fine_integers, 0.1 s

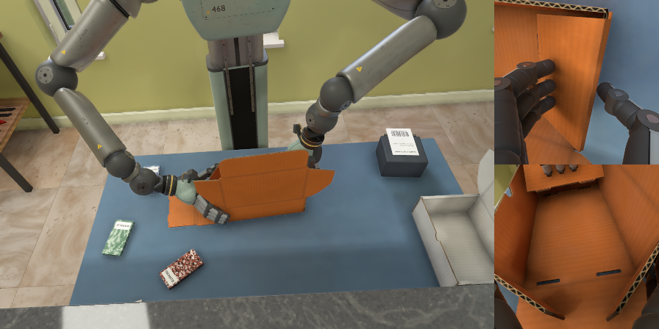R 443 -117 45, 7 92 -39, 99 -11 -7, 126, tips 0 -96 131, 23 88 137, 0 85 139, -23 82 141. L 442 90 71, -1 -24 -97, 1 97 -24, 45, tips 0 32 145, 23 -31 147, 0 -31 146, -23 -31 147. Base. Camera 1023 -93 858, -64 5 -77, 15 99 -6
44319,-11669,4453,-16045,-13764,-9942,12610,0,-9556,13116,2303,8809,13700,0,8454,13927,-2303,8233,14124,44238,8954,7076,-249,-31063,3861,4518,0,3220,14514,2303,-3111,14688,0,-3068,14644,-2303,-3117,14652,0,0,0

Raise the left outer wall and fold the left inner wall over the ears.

44320,-11615,4432,-16046,-13762,-9937,12610,0,-9443,13239,2303,8748,13716,0,8400,13956,-2303,7953,14252,44251,8886,5456,-238,-31263,1999,4730,0,3199,14528,2303,-3038,14665,0,-3156,14645,-2303,-3085,14663,0,6,1
